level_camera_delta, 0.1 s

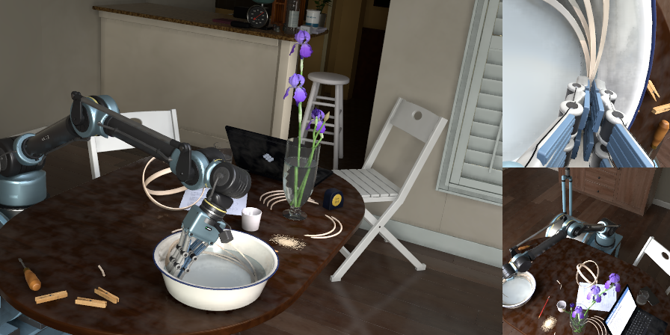R -115 747 1285, -45 87 -23, -77 -50 -40, 2. Camera 1565, 3 34 94, 100 -9 0

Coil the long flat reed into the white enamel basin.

R500500500500500500498
